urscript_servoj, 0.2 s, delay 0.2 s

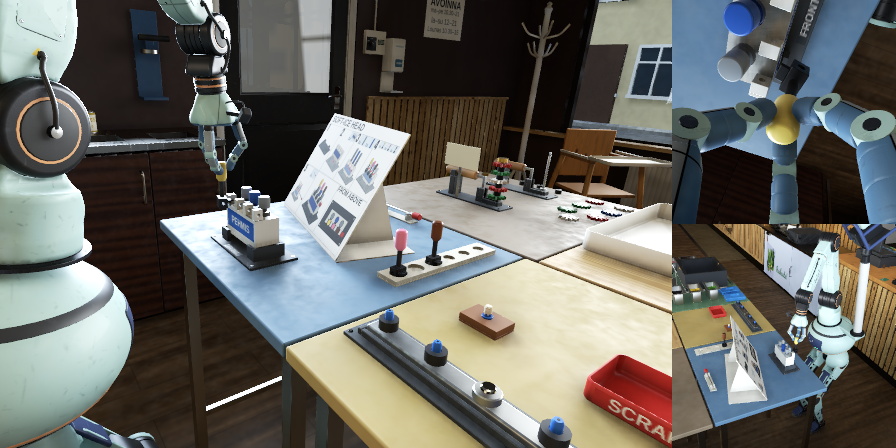R joints -24 0 131 -7 34 -132, 320 143 182, 12 5 -99, -94 33 -10, 14, tips 0 -14 145, 12 8 146, -14 9 146. Torso joints 256. Base. Camera -114 -675 378, 65 69 -33, 74 -67 4
servoj([-0.4174, -0.0064, 2.2836, -0.1190, 0.5930, -2.3071])
rq_move(229)
set_thumb([0.000, -0.014, 0.145])
set_index([0.012, 0.008, 0.146])
set_middle([-0.014, 0.009, 0.146])
set_torso([0.256])
set_base([0.000, 0.000, 0.0000])

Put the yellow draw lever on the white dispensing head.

servoj([-0.4200, 0.0232, 2.2498, -0.1452, 0.5979, -2.2673])
rq_move(199)
set_thumb([0.000, 0.014, 0.126])
set_index([-0.026, -0.013, 0.110])
set_middle([0.024, -0.014, 0.109])
